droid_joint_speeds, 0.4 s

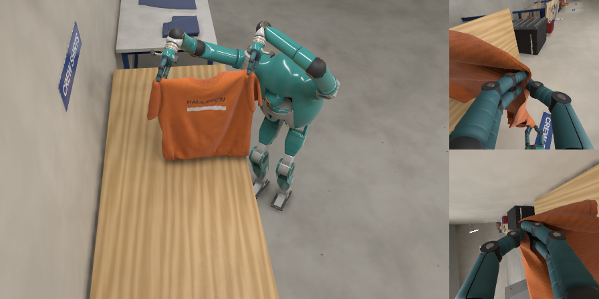R joints 125 74 -54 62 -94 65 -4, 721 -340 1343, 89 22 -40, -35 -26 -90, 0, tips 0 -4 145, 12 3 147, -12 4 147. L joints 158 34 -68 88 -110 115 89, 468 -33 1351, 87 20 -44, 43 11 90, 0, tips 0 7 145, 12 -4 147, -12 -3 147. Torso joints 411. Base. Camera 1790 620 2375, -60 -35 -72, -53 85 3

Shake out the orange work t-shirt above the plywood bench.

[-0.03, -0.21, -0.09, -0.18, -0.03, 0.02, -0.21, 1.00, 0.000, 0.000, 0.000, 0.000, 0.000, 0.000, 0.000, 0.000, 0.000, -0.06, 0.11, -0.24, -0.06, 0.28, -0.15, 0.11, 1.00, 0.000, 0.000, 0.000, 0.000, 0.000, 0.000, 0.000, 0.000, 0.000, 0.000, 0.000, 0.000, 0.000]
